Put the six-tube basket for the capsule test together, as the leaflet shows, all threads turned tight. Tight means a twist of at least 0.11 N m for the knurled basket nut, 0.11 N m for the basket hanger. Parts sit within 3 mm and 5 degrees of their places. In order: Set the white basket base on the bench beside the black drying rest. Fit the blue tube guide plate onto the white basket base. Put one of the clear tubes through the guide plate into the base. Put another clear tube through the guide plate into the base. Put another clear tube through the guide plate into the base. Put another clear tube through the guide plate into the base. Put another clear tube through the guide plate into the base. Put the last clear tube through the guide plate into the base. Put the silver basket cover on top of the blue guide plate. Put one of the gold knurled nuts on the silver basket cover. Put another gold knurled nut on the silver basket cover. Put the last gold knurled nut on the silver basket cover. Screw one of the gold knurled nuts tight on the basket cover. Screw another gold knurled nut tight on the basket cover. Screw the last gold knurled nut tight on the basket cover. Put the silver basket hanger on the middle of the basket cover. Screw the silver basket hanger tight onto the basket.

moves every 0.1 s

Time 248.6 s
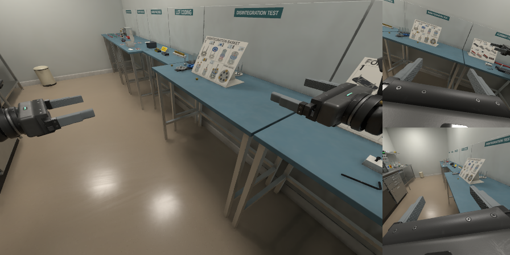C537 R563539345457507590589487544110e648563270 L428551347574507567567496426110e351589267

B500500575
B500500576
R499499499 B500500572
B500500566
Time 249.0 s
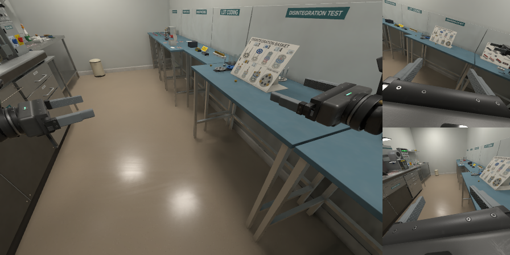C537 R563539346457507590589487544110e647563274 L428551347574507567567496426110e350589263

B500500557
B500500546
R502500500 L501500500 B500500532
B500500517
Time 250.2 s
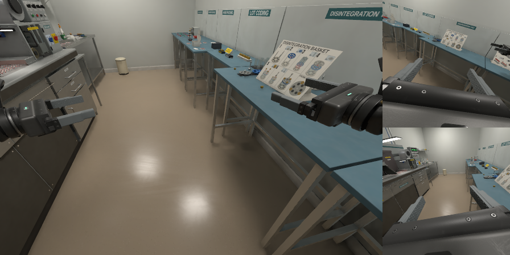C537 R563539345457507590589487544110e646563272 L428551347574507567567496426110e349589262

B548499488
B553499487
B557499487
B561499487
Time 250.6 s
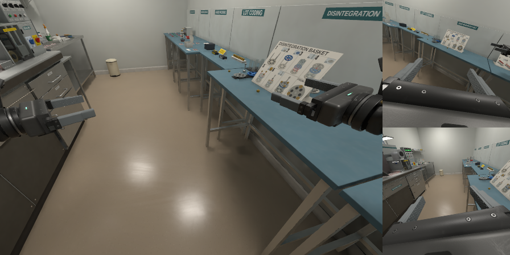C537 R563539345457507590589487544110e647563274 L428551347574507567567496426110e349589264

B565499485
B569499484
B571499483
B573499482
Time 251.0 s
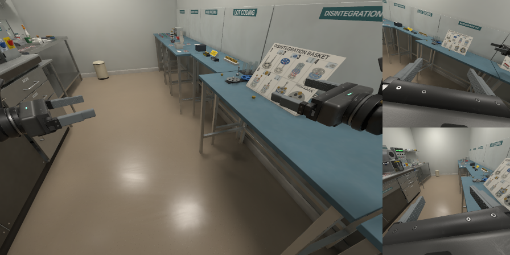C537 R563539345457507590589487544110e647563274 L428551347574507567567496426110e350589264

B574499482
B575499482
B576499482
B576499482
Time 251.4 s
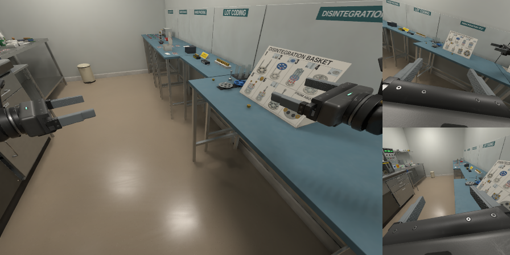C537 R563539345457507590589487544110e646563270 L428551347574507567567496426110e349589259

B575498482
B573498482
B572499484
B569499486
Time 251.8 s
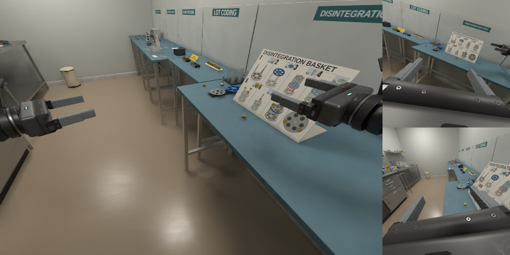C537 R563539345457507590589487544110e647563273 L428551347574507567567496426110e349589264

B567499484
B563499484
B560499486
B554499488
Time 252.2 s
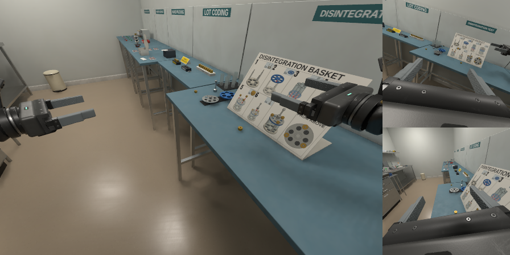C537 R563539345457507590589487544110e647563273 L428552347574507567567496426110e349588264

B550499489
B545499490
B540499491
B534500493
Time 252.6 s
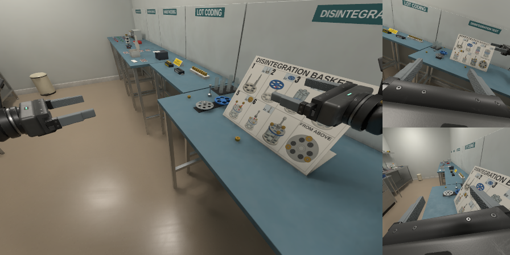C537 R563539345457507590589487544110e646563272 L428552347574507567567496426110e349588261

B528500495
B521500495
B515500495
B508500497
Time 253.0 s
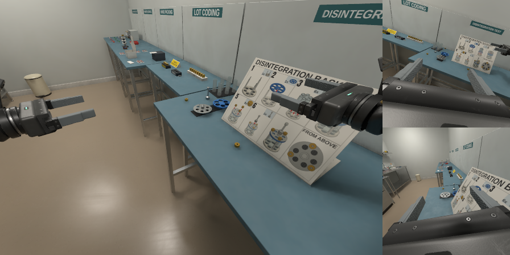C537 R563539345457507590589487544110e647563273 L428552347574507567567496426110e349588263

hold
R500499498
hold
hold
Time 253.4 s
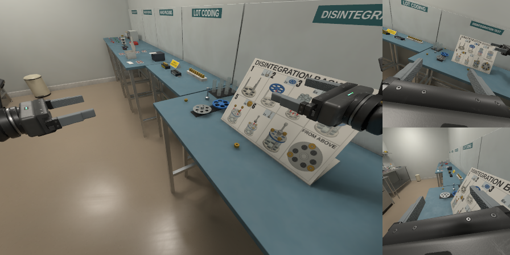C537 R563539345457507590589487544110e647563274 L428551347574507567567496426110e350589264

hold
hold
hold
R506495500499500500500
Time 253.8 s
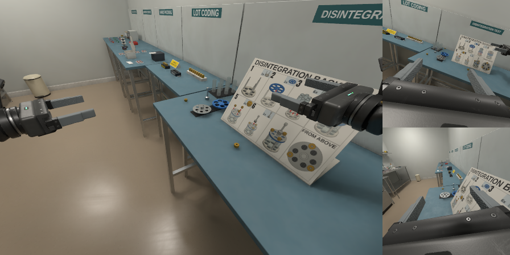C537 R563539345457507590589487544110e647563273 L428551347574507567567496426110e349589264

R514489501497501499500
R528479503494502499500
R540474505491502498500
R549474506489502498500
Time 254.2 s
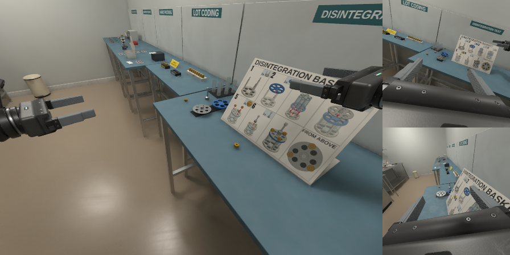C537 R575531347459516590590489543110e650556269 L428551347574507567567496426110e350589264

R553479506488503497500
R556485508487503497500e508475479
R558491509486503497500e507471477
R560496509486504497500e506473478
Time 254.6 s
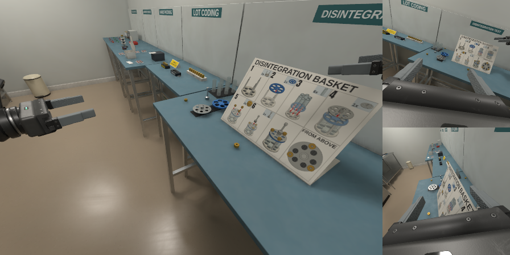C537 R597526350463533587591493542110e653547261 L428551347574507567567496426110e350589264

R561499508486504497500e502474485
R560501509486504497500e498471491
R560501510486504497500e495468495
R559504510486504497500e492467499
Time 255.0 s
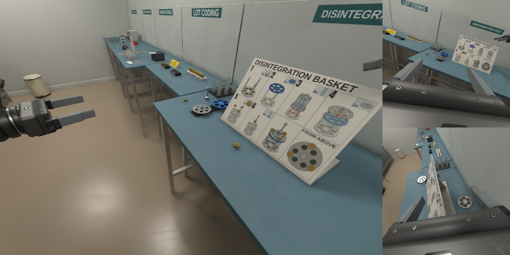C537 R620526353468550580592498539110e652536257 L428551347574507567567496426110e349589264

R558509509486504496500e489466503
R550523508488503497500e492476502
R541537507490503497500e497488499
R526550506493502498500e505506490
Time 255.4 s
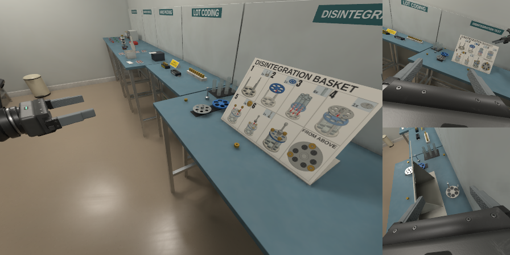C537 R639536356472563573594500535110e650526257 L428551347574507567567496426110e350588264

R513556504e511520487
R503560503499501499500e514531484
R500560502e513535486
R499560502
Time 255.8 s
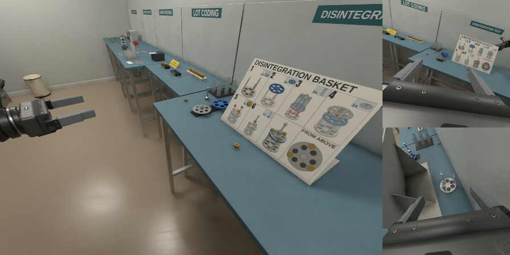C537 R640559357474565572594500534110e654536252 L428552347574507567567496426110e349589264

R498559503
R497558506
R494557510
R492554517
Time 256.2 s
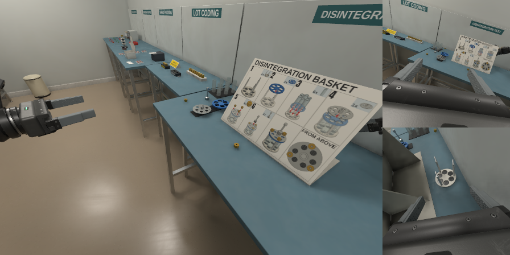C537 R639582360474565572594500534110e656546249 L428552347574507567567496426110e349589264

R489548523
R490535523
R492522517
R496509509
